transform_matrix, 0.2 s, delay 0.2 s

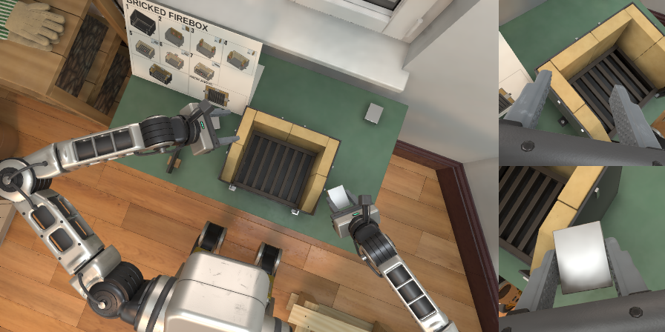R 417 -203 202, 44 40 -81, 67 -74 0, 46. L 478 140 324, 44 -54 -72, -77 -64 0, 59. Base. Camera 326 20 1184, 9 4 -100, 36 -93 -1
right matrix: 0.600 0.669 0.440 0.417 0.539 -0.744 0.395 -0.203 0.591 0.000 -0.806 0.202; gripper: 0.046
left matrix: 0.459 -0.771 0.442 0.478 -0.551 -0.637 -0.539 0.140 0.697 0.004 -0.717 0.324; gripper: 0.059
base: 0.000 0.000 0.000

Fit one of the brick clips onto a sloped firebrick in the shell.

right matrix: 0.774 0.245 0.583 0.449 0.200 -0.969 0.142 -0.166 0.600 0.006 -0.800 0.204; gripper: 0.036
left matrix: 0.459 -0.771 0.442 0.478 -0.551 -0.637 -0.540 0.140 0.697 0.004 -0.717 0.324
